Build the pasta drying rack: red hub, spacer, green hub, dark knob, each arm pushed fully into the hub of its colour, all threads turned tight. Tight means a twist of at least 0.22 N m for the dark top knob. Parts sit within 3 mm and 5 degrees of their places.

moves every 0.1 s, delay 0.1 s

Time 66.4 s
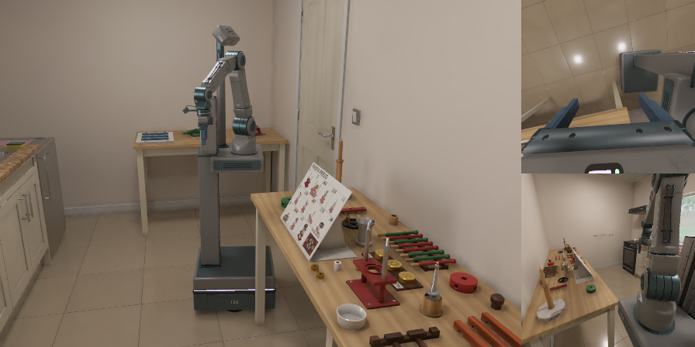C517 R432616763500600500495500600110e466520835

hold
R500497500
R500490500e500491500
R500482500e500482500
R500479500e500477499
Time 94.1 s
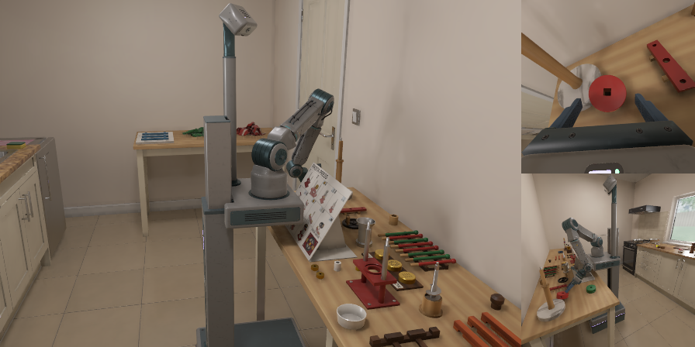C517 R584678753574561529510532406097e566560715

R501500500
hold
hold
R509508505500500497500
R518515509499500495500
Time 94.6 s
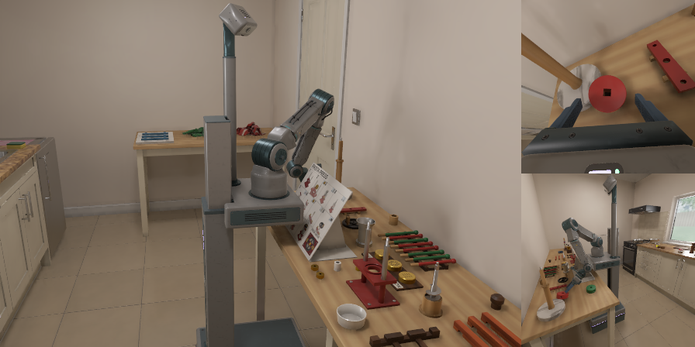C517 R585678753574561529511532406097e566560715

R521518510
R518514508500500499500
R512509505
R507506503500500500460
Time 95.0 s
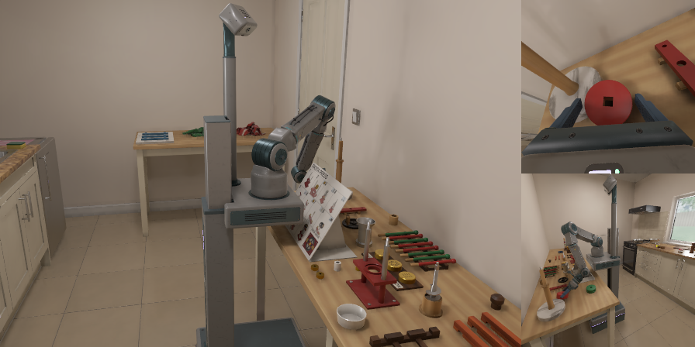C517 R593684757577558528512530405097e568567718

R503502501500500500460
R500500499500500500460
R500500499500500500490
R500500500500500500490
R500500500500500500490
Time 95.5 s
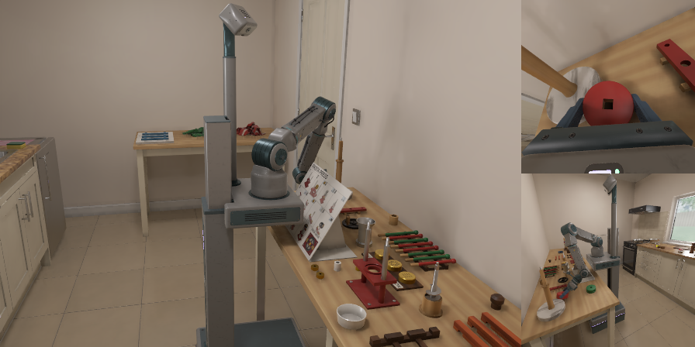C517 R594685757577558528512530405084e569568718

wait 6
R499500500
hold
hold
hold
R500488500
R500476500
R501462503498498502500
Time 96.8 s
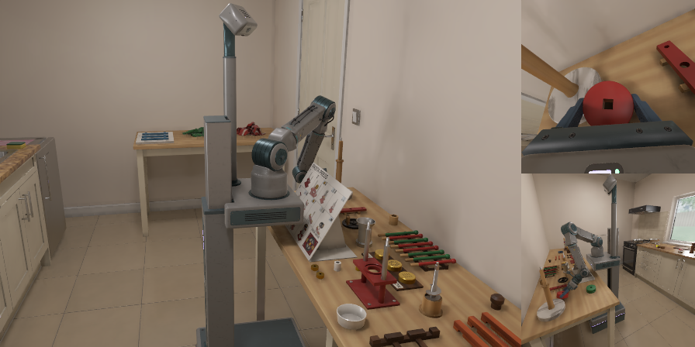C517 R594681758576558528512530405084e568564716

R501454506496496503500
R502446509493493505500
R502442510490492506500
R503441510488491506500
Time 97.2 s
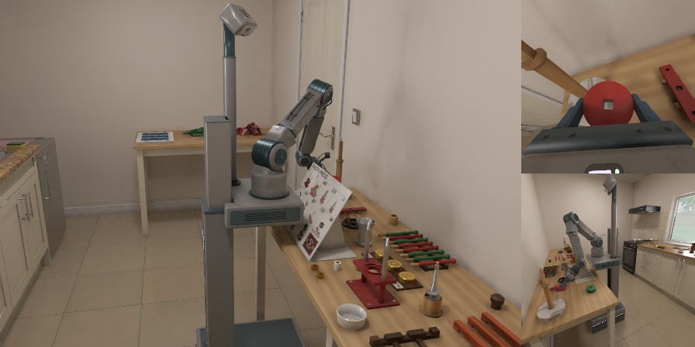C517 R595660761570566528518522404084e560543705

R503443510488490505500e473457467
R504448509489491503500e477466470
R504453507490492502500
R504458506491493501500
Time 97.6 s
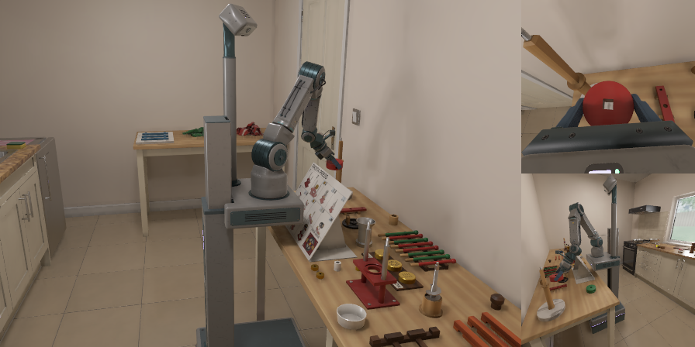C517 R596639764562574526529509405084e550528693

R503462504492493501500
R503469503494495501500
R502478502496496500500
R502489501
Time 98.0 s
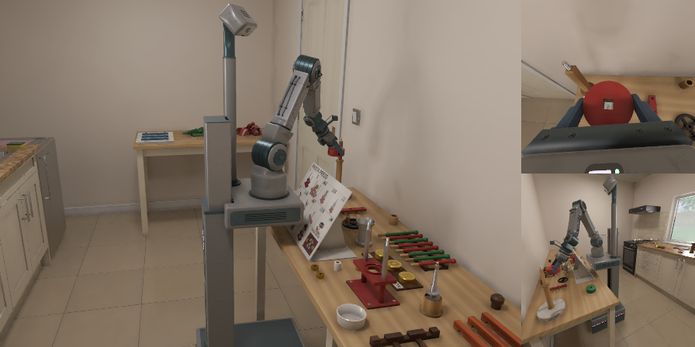C517 R597627766559577524535502407084e546523688

R501496500499499500500
hold
hold
R501483503500501500500
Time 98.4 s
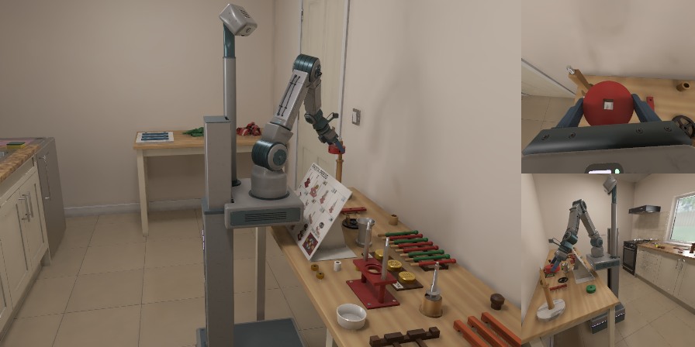C517 R597625766559577524537500407084e545522687

R503466508
R508457520500502500500
R514463532499502500500
R517480541
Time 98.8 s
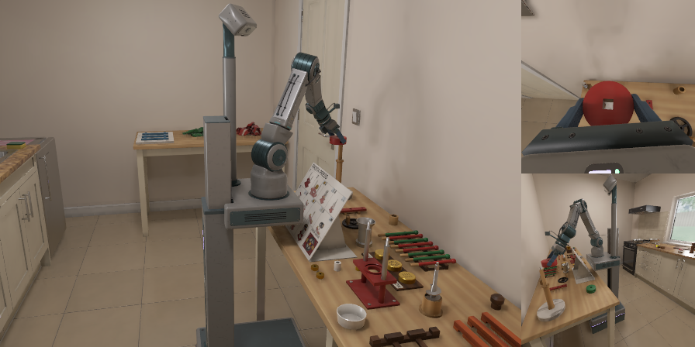C517 R600612771560577522535500406084e544521685

R516499540
R511512525
R505517511
R501518502
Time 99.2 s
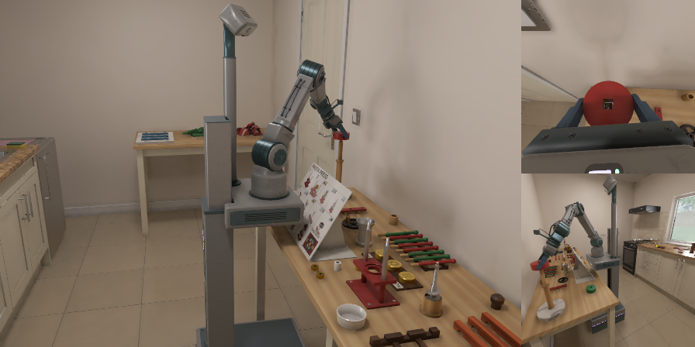C517 R606613784559578521534499406084e551529695

R500519500
R500527500
R500536500
R500541500
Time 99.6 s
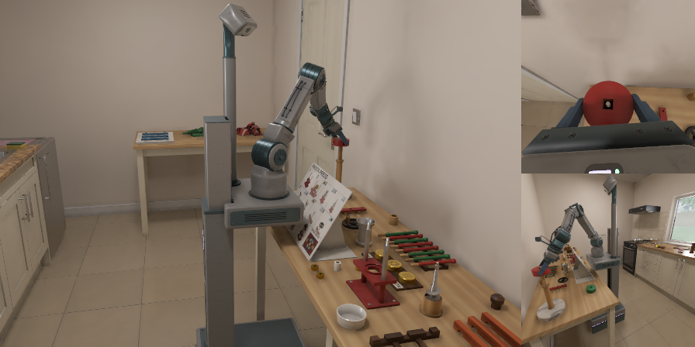C517 R606624784560577521534499406084e553533698

R500541500
R500535500
R500528500
R500515499
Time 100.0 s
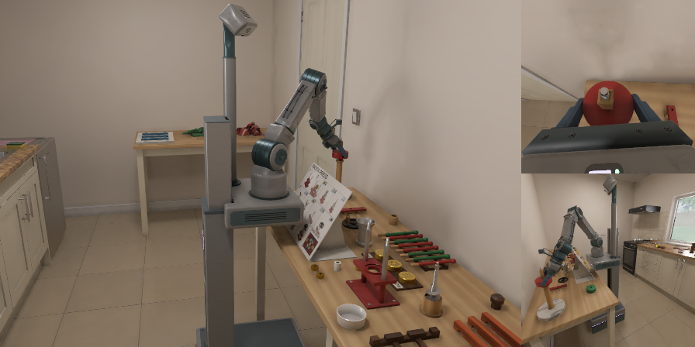C517 R606637784560577521534499406084e555537703

hold
hold
R500500500500500500516
hold
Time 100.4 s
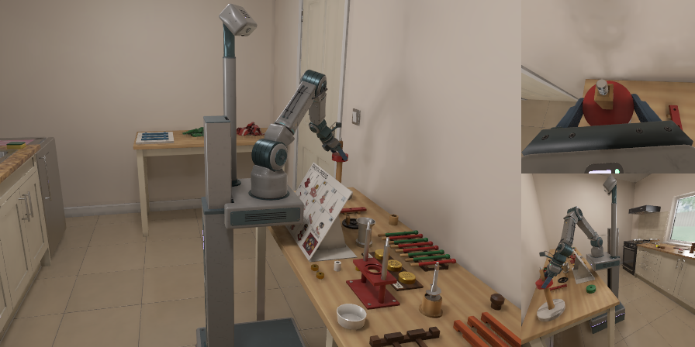C517 R606640784560577522535499406091e555539705

hold
hold
R498500499
R488497495e497495496
R477494490
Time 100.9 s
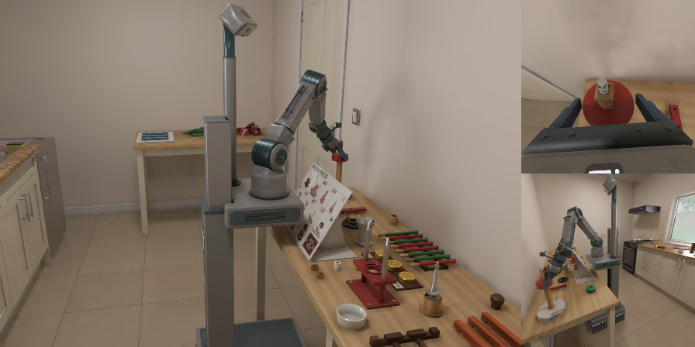C517 R604640784560577521535499406100e555538704

R466491484500501500500
R462492477500502501500
R470499464499504503500
R485506450498506505460
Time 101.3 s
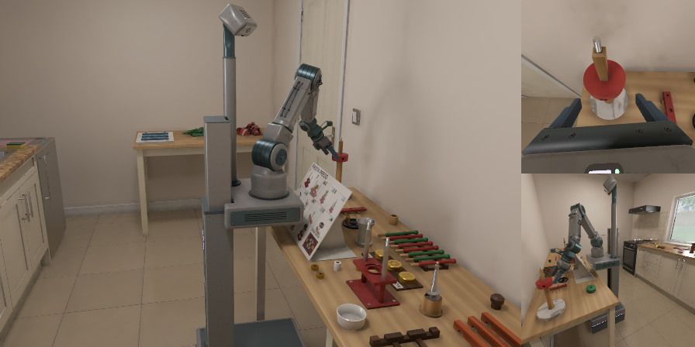C517 R590637775559578520532500405100e547530700

R504514441498508507500
R518518440498509507500
R530521442498510506500
R535521446498509505500
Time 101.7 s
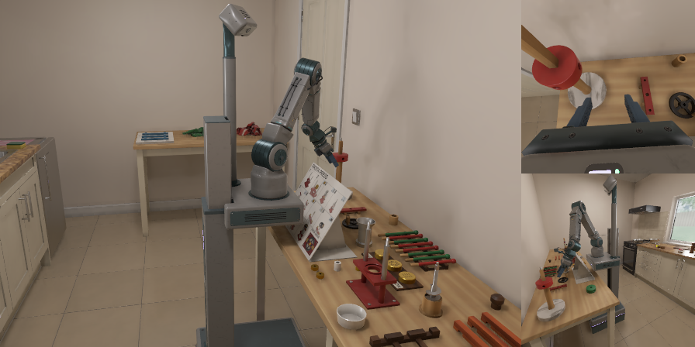C517 R595644751554583511521500402060e549526691

R539522449499509504500
R541522451499509503500
R543523453499509502500
R544523455500509501500
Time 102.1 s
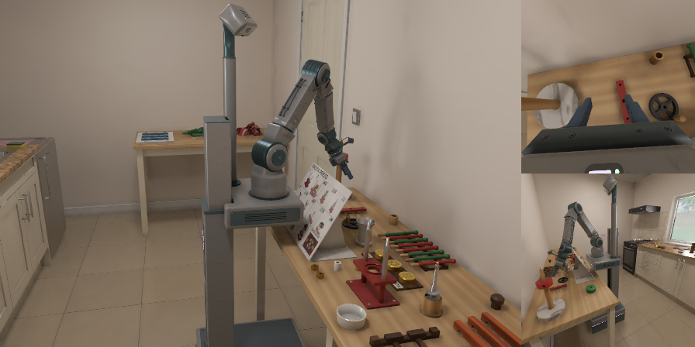C517 R609652733551586505510500400060e555527687

R546524456500510500500
R546524457500510500500e531518491
R545526458500510500500e533521489
R544527457500510500500
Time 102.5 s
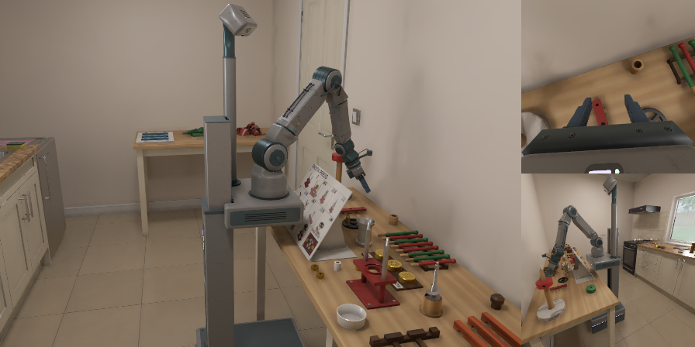C517 R627662714551586498496500400060e566534683

R540528458500509500500
R536527461500509500500
R527523469500507500500
R518517477500506501500
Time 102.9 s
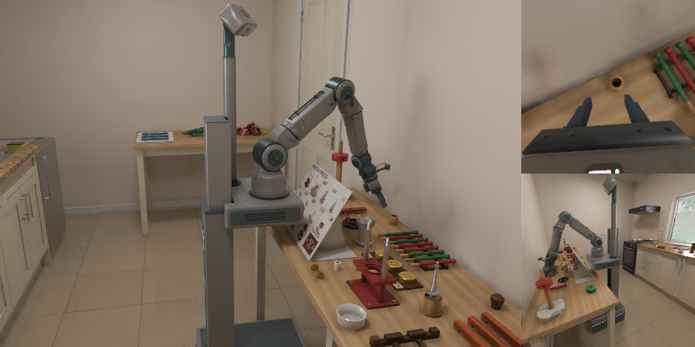C517 R643674696549586490482500402060e581545678

R508508489
R503502496
hold
hold
R506512499
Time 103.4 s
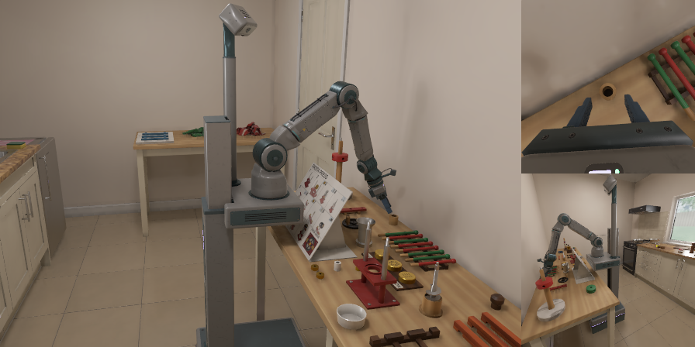C517 R646676693548587489479500402060e582547677

R513523498500500499500
R516528497
R513523498
R508515498
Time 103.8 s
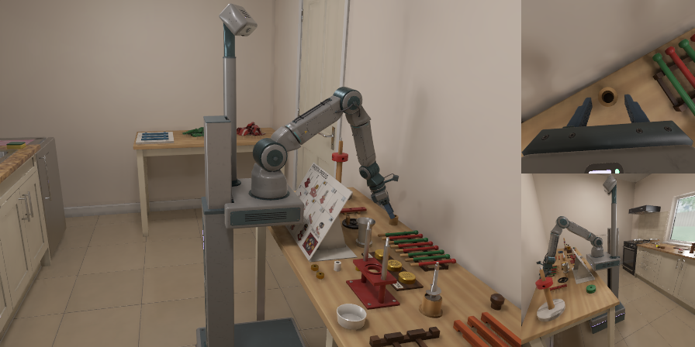C517 R650685692549587489479499402060e588556677

R505508499500500500460
R502502500500500500460
R500500500500500500460
R500500500500500500490
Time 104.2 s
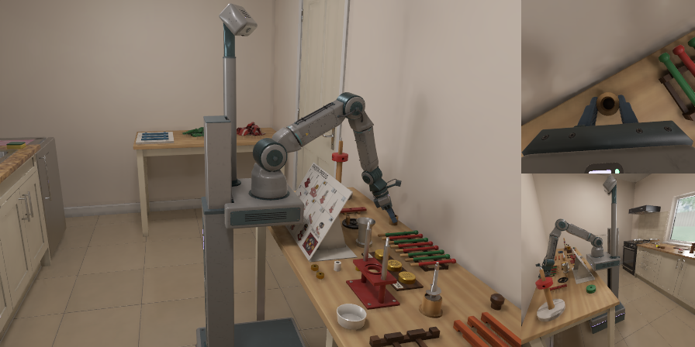C517 R652688692549587489479500402035e589558677

R500500500500500500490
R500500500500500500490
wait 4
R500487500
R499474501500499500500
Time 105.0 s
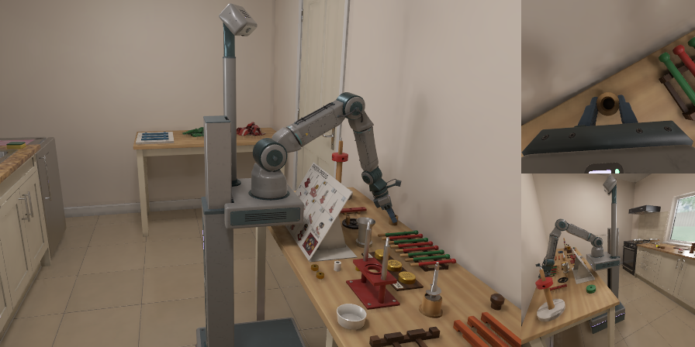C517 R652688692549587489479499402035e589558677

R493465510500497500500
R484463520500494500500
R477459532500490500500
R471455539500488500500
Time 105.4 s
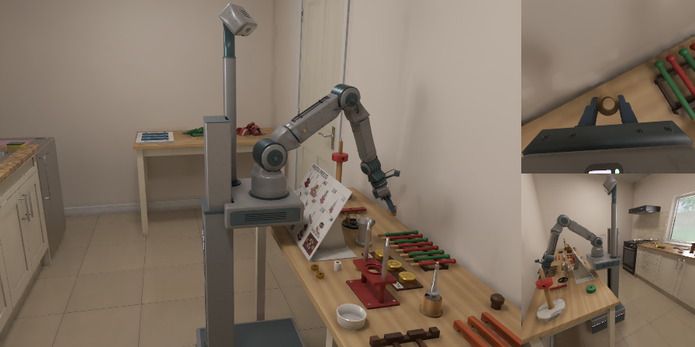C517 R649676696549586491483500401035e583548678

R468454543500487500500
R468455544500487500500
R468456545500486500500
R467456545500486500500
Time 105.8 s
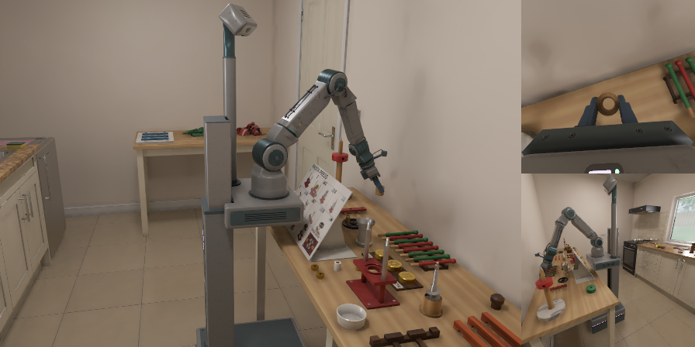C517 R636655715551586501503500400035e566532679

R467456545500486500500
R467456545500486501500
R467456545500486501500
R467456545500486500500
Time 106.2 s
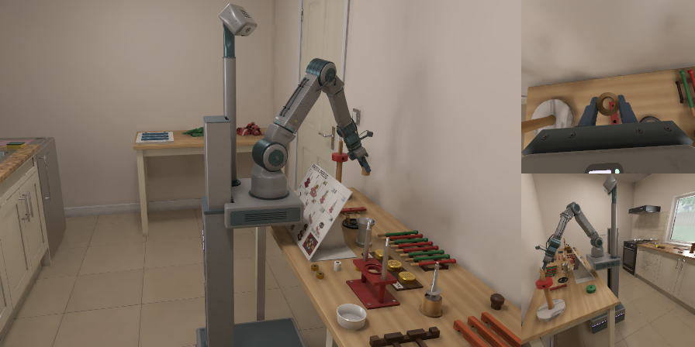C517 R624639732549586510521499402035e558525677

R466456546500486500500
R466457546500486500500
R468458544500486500500
R470460541500486500500
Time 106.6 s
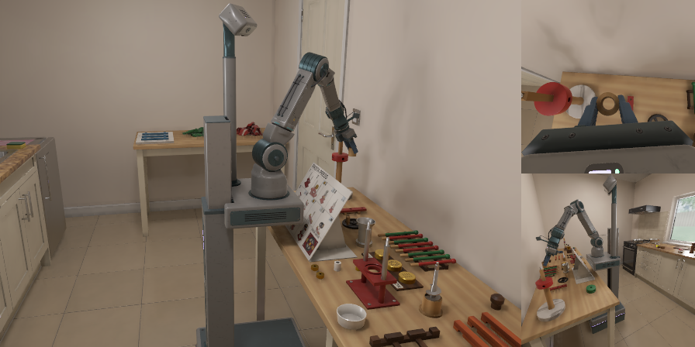C517 R609619753546586520542499409035e549520674

R475468533500489500500
R483478523500493500500
R492489512500496500500
R497496504
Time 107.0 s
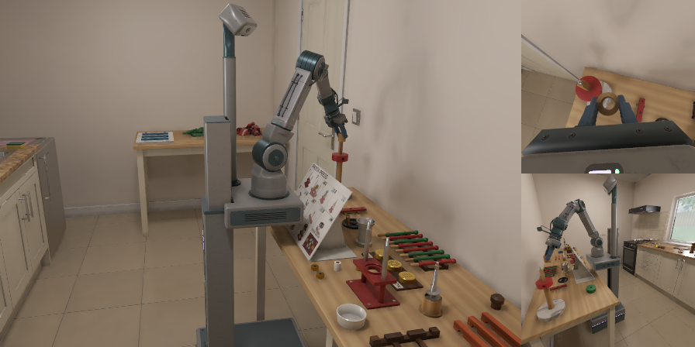C517 R600607766543587526554499416035e548519675

hold
hold
R504500517
R507500535
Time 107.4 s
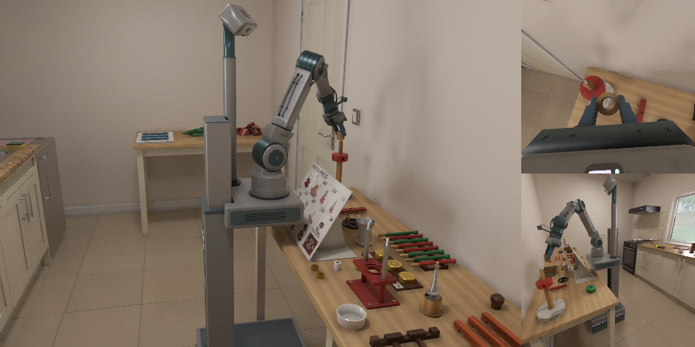C517 R600606766542587527555499416035e548519675

R509504546
R509507542501500500500
R505512526
R502517511
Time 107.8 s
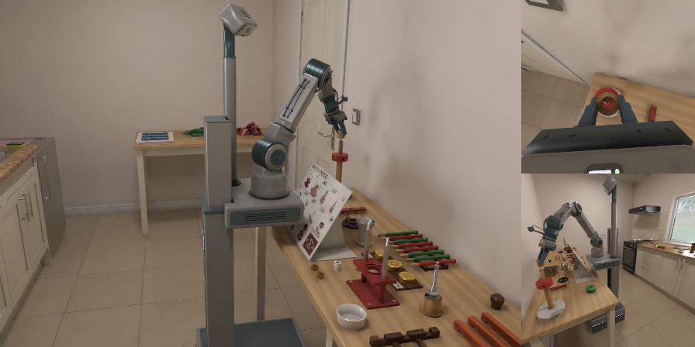C517 R604608783542587527555500416035e556527686

R501519502
R500520500
R500527500
R500535500e509511509
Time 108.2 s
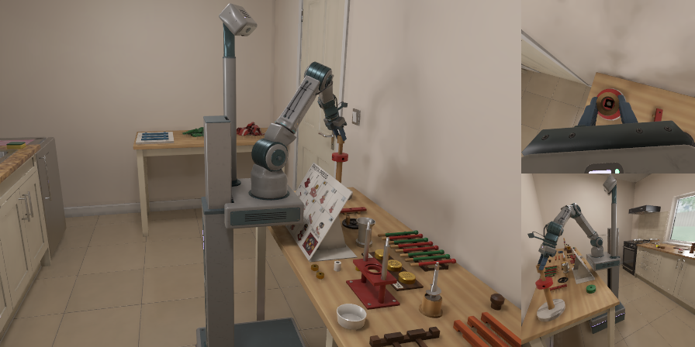C517 R604617784542586527555500416035e558530690

R500535500e509512510
R500529499
R499515499
R499505500
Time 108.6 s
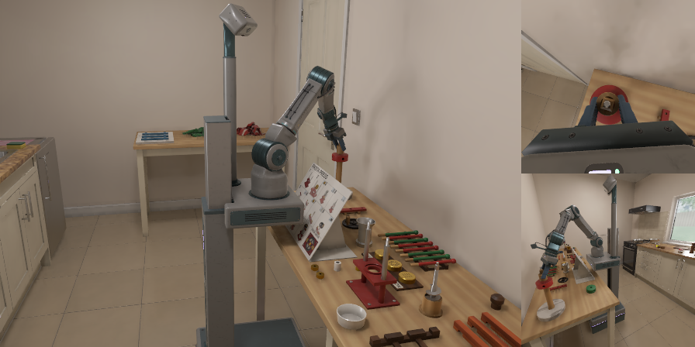C517 R604630784542586527555500416035e561535694

hold
hold
R500500499500500500525
hold
hold
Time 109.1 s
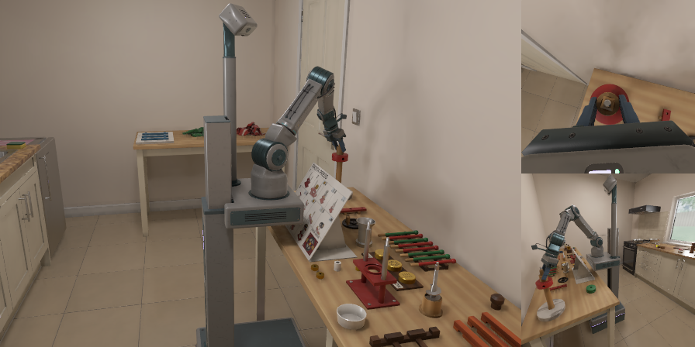C517 R604630784542586527555500416060e561535694

hold
R495498496
R484495489
R474494482
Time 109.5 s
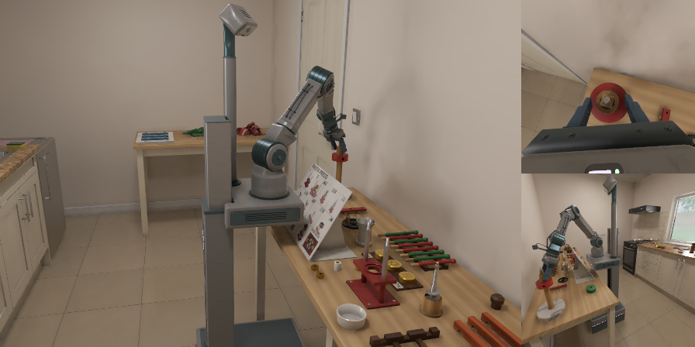C517 R603630783542586527555500416060e560535694

R468497479499499501500
R464508477497496504540
R458524475494492507500
R453536472493489509500
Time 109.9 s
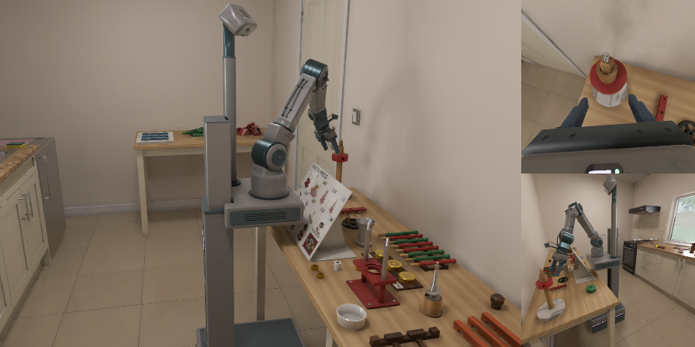C517 R589631775539588527558500418089e554528689

R450543472491487510500
R450545471490486510500
R450547471490486510500
R450546471490486510500
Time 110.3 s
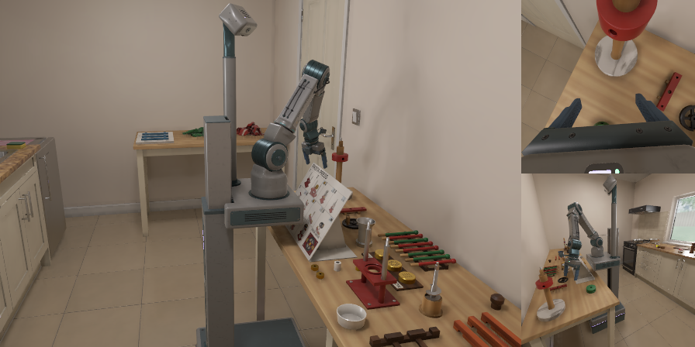C517 R566651762519596520574499432100e556530690

R450546471489487510500
R451545471489487508500
R453544472489487507500
R459537475490489506500
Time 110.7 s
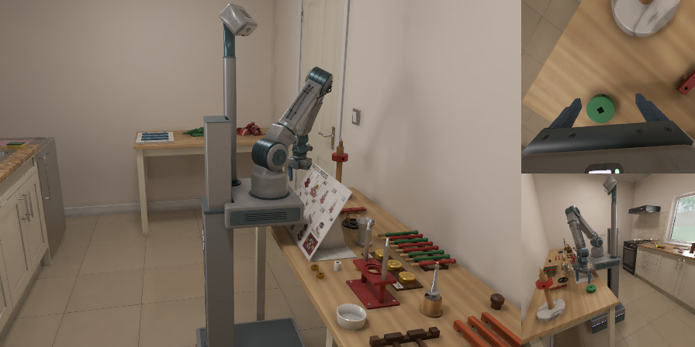C517 R548667753506599509584500445100e560536696

R469528481492492505500
R482517488495495503500
R492507494
hold
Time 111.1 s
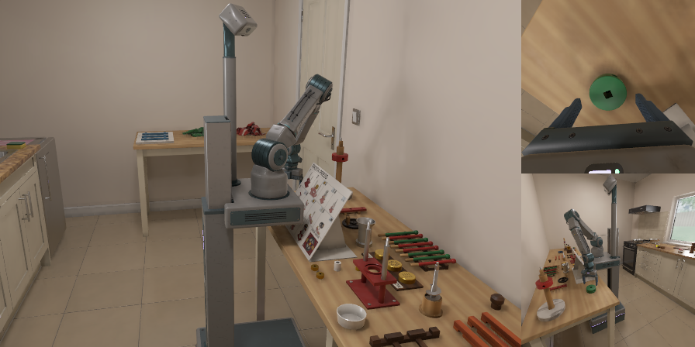C517 R537677746500600500589500455100e561544705

hold
hold
R500513500
R500526500
R500531500
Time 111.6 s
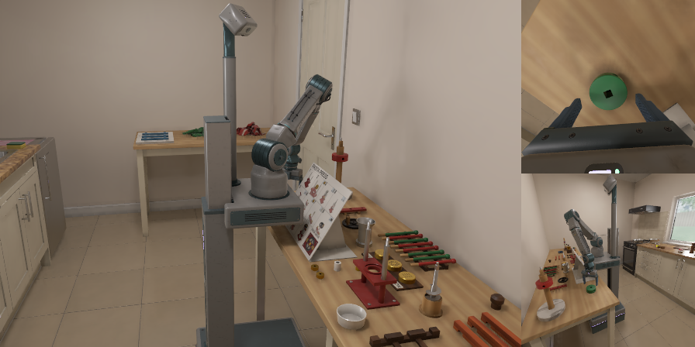C517 R537681746500600500589500454100e561547709

R500525501
R500516500
R500509500500500500460
R500503500500500500460
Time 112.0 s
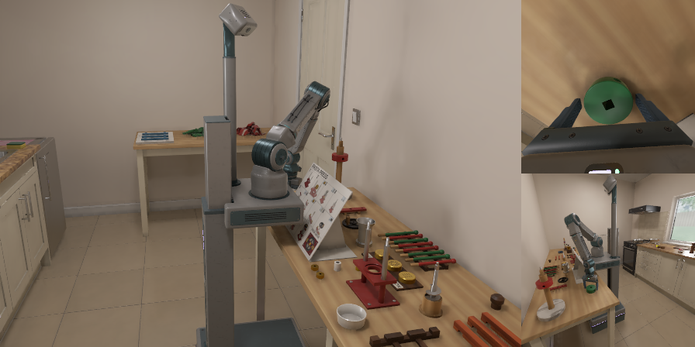C517 R537690746500600500589500454100e561552714

R500501500500500500460
R500500500500500500490
R500500500500500500490
R500500500500500500490
hold
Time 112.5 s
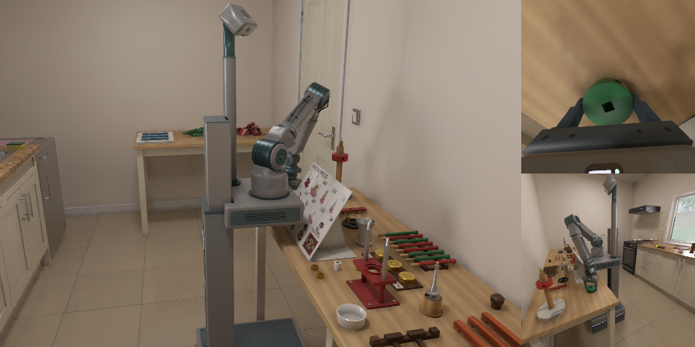C517 R537690746500600500589500455083e561553714

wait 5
R500487500
R502473500
R509460505500504500500
R517453510500509500500
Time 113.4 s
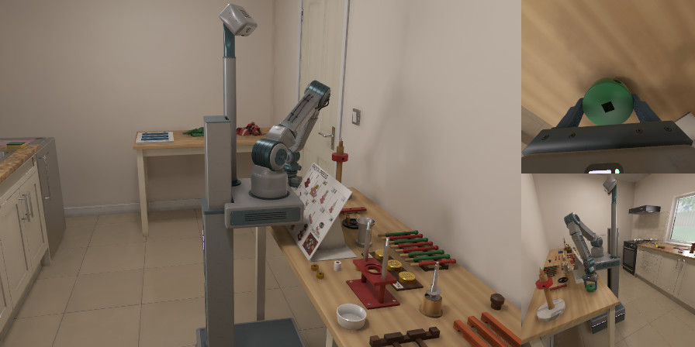C517 R537683746500600500589500454083e562547708

R525447517500513500500
R529443519500516500500
R532441521501518500500
R533441521500519500500
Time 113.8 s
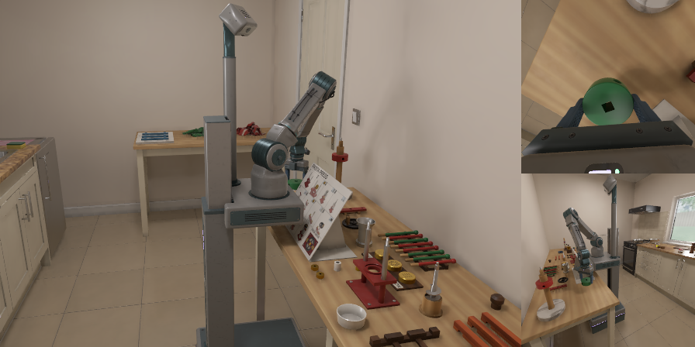C517 R546664752500600500580500440083e564539696

R534442522500519500500
R534443522500520500500
R535444522500521500500
R536445522500521500500
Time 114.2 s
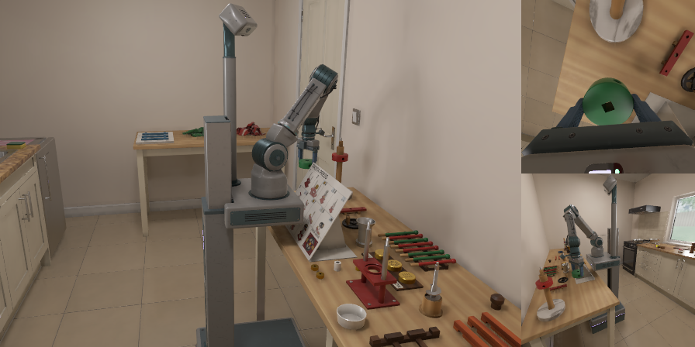C517 R562637761500600500558500418083e562532686

R538445523500522500500
R540447523500523500500
R543451524500525500500
R546458526500526500500
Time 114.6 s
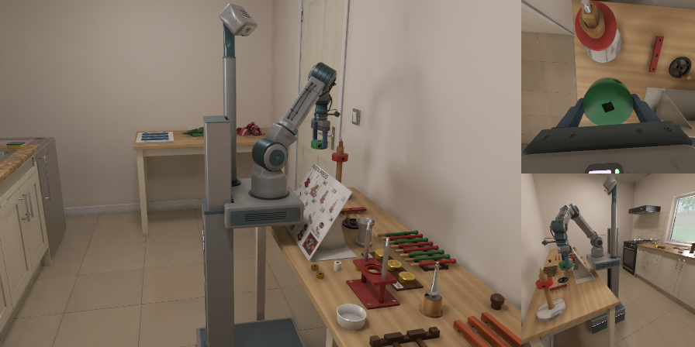C517 R578615770499600500529501404083e562532688

R551472528500527500500
R551489528500525500500
R542504523500519499500
R529512516500512499500
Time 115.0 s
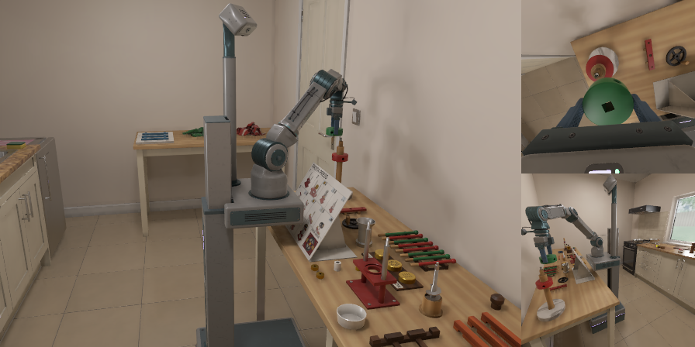C517 R596605780498600500497500400083e566541697

R514509507
hold
hold
R500499500
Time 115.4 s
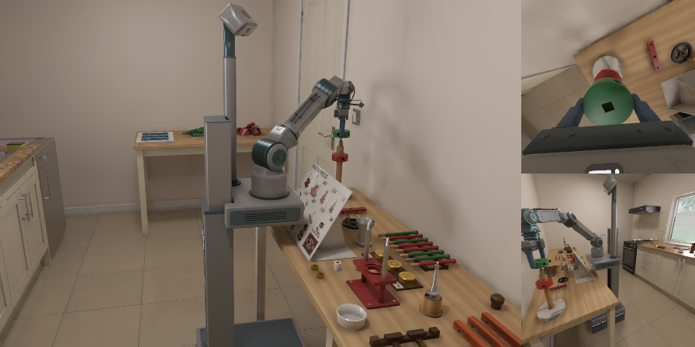C517 R603609784499600500486500401083e568548703

hold
R500500500
R500501499
R500507500
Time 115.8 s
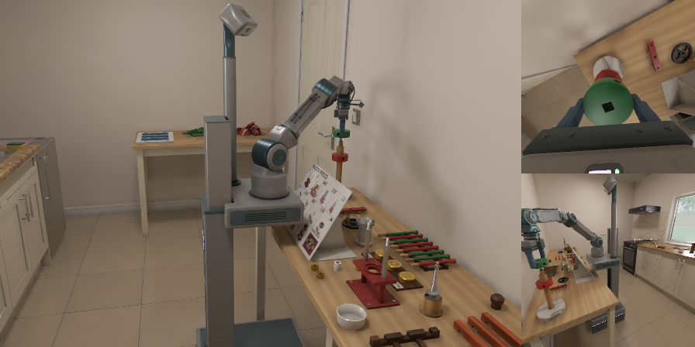C517 R603609784499600500486500401083e568548703

R500515500500499500500
R499517500
R500514500
R500513500
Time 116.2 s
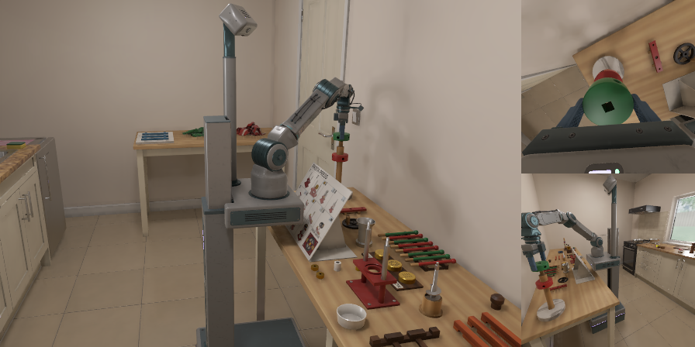C517 R603614784499600500487500401083e569549703

R500515500
R500521500
R500516500
R500509500
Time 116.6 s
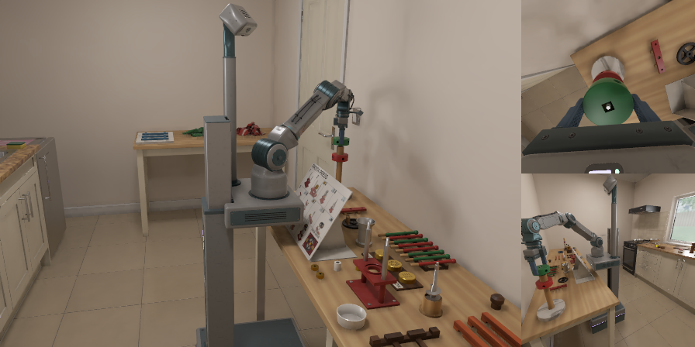C517 R603620784499600500487500401083e570550703

hold
hold
R500501501500500500517
hold
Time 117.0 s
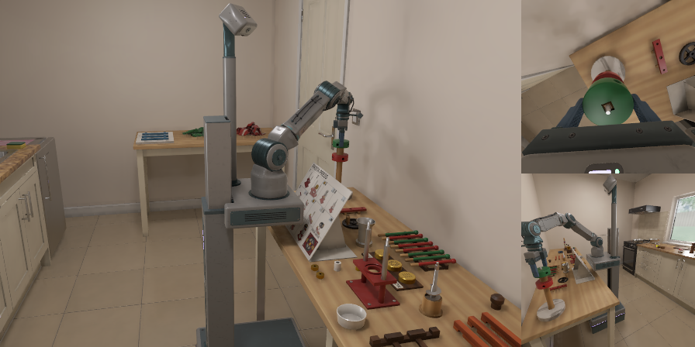C517 R603622784499600500487500401084e570551703

hold
R500499500
R500497499
R500486499
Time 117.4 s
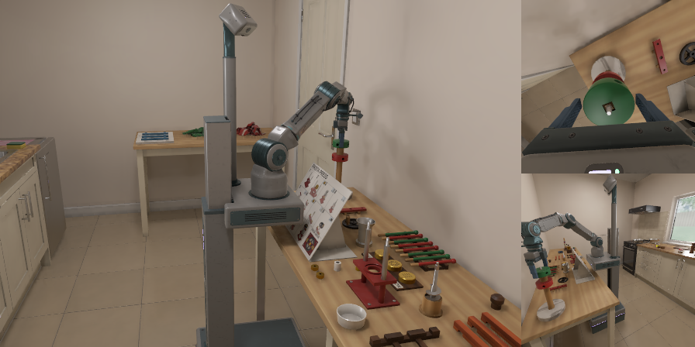C517 R603623784499600500487500401100e570551703

R500473498
R502464487500502498500
R506465472499504495500
R512472453498506491500
